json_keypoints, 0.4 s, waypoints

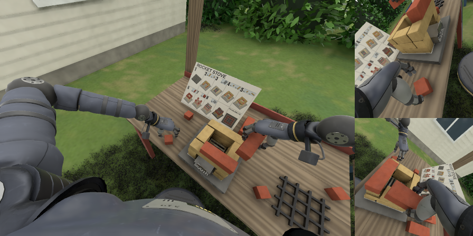R 391 -238 1031, 0 -1 -100, 58 81 -1, 42, tips 15 19 124, 24 75 125, 7 75 126, -10 43 56, -22 42 51. L 429 131 877, 0 0 -100, -30 95 0, 65, tips 15 -7 124, 24 -87 126, 6 -88 126, -10 -40 66, -21 -39 60. Base. Camera 124 15 1467, 59 12 -80, 21 -98 0
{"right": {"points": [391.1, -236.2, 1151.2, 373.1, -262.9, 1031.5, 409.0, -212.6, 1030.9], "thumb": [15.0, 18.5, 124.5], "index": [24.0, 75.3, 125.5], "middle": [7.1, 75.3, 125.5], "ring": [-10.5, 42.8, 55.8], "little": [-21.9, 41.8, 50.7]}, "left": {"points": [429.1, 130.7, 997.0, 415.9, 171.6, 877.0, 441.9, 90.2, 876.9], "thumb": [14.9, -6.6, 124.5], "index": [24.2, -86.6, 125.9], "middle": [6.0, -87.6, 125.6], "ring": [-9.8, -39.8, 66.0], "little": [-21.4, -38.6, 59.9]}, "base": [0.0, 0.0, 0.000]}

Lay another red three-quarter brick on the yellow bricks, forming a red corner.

{"right": {"points": [390.4, -208.6, 1151.8, 380.2, -230.3, 1032.0, 402.5, -189.3, 1031.7], "thumb": [18.0, 54.2, 112.9], "index": [22.1, 56.8, 121.3], "middle": [6.0, 55.4, 118.6], "ring": [-10.6, 42.5, 55.8], "little": [-21.5, 41.8, 50.6]}, "left": {"points": [429.6, 133.3, 993.2, 417.5, 174.7, 873.3, 442.7, 93.1, 873.0], "thumb": [14.9, -6.3, 124.5], "index": [24.2, -86.8, 125.9], "middle": [5.9, -87.8, 125.6], "ring": [-9.8, -39.9, 65.8], "little": [-21.2, -38.6, 59.9]}}
